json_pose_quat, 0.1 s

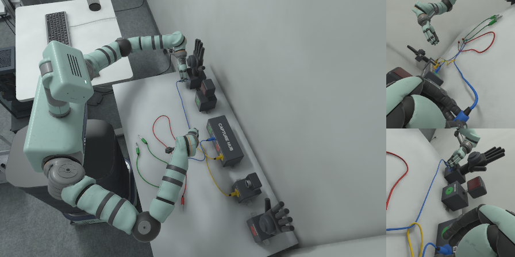R 565 -76 932, 25 0 -97, 28 96 7, 23, tips 13 22 104, 18 57 106, 3 57 106. L 569 348 849, 7 -29 -95, -13 95 -30, 7, tips 14 -28 105, 18 -48 105, 4 -47 106. Base. Camera 419 -537 1872, 14 48 -86, 99 -14 8
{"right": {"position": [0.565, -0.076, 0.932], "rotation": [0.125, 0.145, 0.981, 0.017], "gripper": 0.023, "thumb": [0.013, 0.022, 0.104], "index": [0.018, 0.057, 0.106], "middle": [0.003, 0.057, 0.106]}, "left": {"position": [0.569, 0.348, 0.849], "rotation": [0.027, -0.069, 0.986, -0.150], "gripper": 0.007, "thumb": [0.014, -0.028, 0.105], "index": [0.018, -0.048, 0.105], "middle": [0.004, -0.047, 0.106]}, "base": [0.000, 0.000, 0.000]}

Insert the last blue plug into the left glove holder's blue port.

{"right": {"position": [0.566, -0.076, 0.931], "rotation": [0.124, 0.145, 0.981, 0.018], "index": [0.018, 0.058, 0.106], "middle": [0.003, 0.057, 0.105]}, "left": {"position": [0.574, 0.349, 0.848], "rotation": [0.027, -0.069, 0.986, -0.149], "gripper": 0.000, "thumb": [0.014, -0.049, 0.096], "index": [0.017, -0.035, 0.100], "middle": [0.004, -0.038, 0.101]}}
